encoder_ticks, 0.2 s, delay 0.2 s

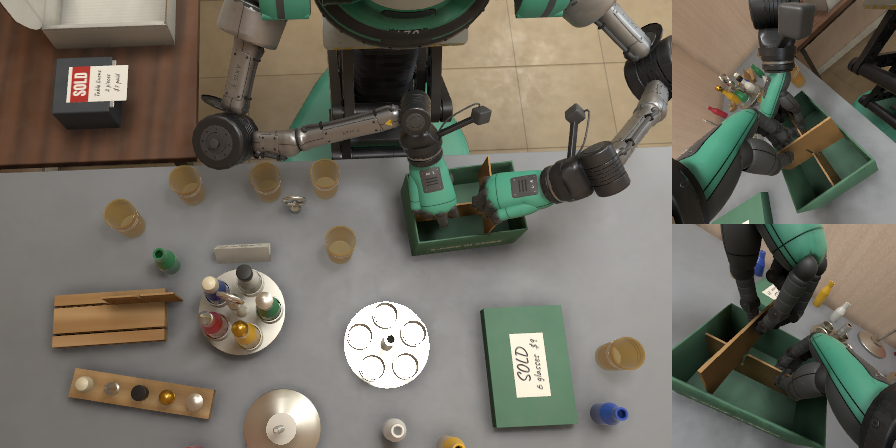R joints 65 25 -74 128 23 -93 85, 408 68 71, 1 23 -97, 99 10 4, 0, tips 15 40 124, 24 53 125, 5 53 125, -10 43 56, -22 42 51. L joints 51 53 -29 119 98 -86 -41, 425 136 137, 2 -5 -100, 4 100 -5, 0, tips 15 -40 124, 24 -53 125, 7 -53 125, -10 -43 56, -22 -41 51. Torso joints 172. Base. Camera 758 -156 1182, -28 2 -96, 4 100 1
2791,2330,1208,3506,2312,992,3012,0,15,40,124,24,53,125,5,53,125,-10,43,56,-22,42,51,2634,2648,1712,3398,3160,1072,1578,0,15,-40,124,24,-53,125,7,-53,125,-10,-43,56,-22,-41,51,172,0,0,2048

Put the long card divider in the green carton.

2791,2330,1208,3506,2312,992,3012,1,15,38,124,24,54,125,5,54,125,-11,43,56,-22,42,51,2575,2679,1720,3426,3116,1138,1608,0,17,-54,119,22,-47,122,6,-46,122,-10,-42,56,-21,-41,52,172,0,0,2048
